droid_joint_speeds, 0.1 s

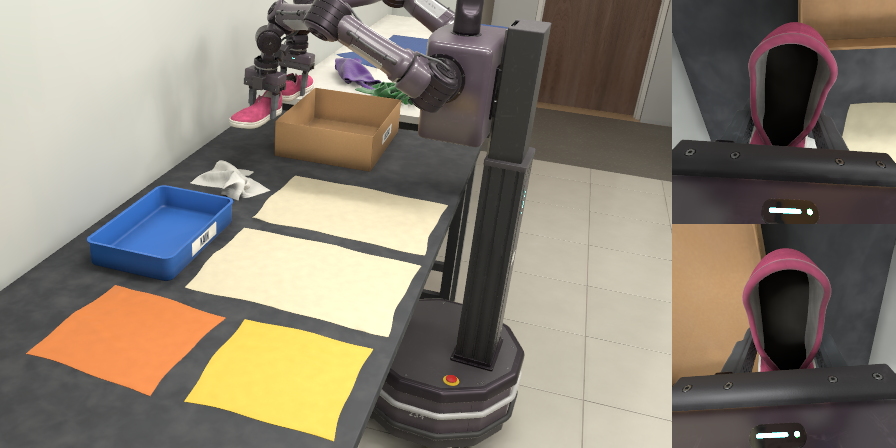R joints 120 13 -123 71 -73 32 53, 599 -110 154, 6 0 -100, 100 5 6, 56. L joints 122 17 -125 78 -70 32 55, 583 127 153, 7 0 -100, -100 5 -7, 57. Torso joints 635. Base. Camera -342 1964 845, 31 -84 -45, -93 -37 6

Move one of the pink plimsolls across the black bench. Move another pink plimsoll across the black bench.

[0.03, 0.09, 0.25, 0.46, -0.05, -0.18, 0.38, 0.57, 0.15, 0.48, 0.00, 0.55, -0.08, -0.16, 0.02, 0.56, 0.000, 0.000, 0.000, 0.00]
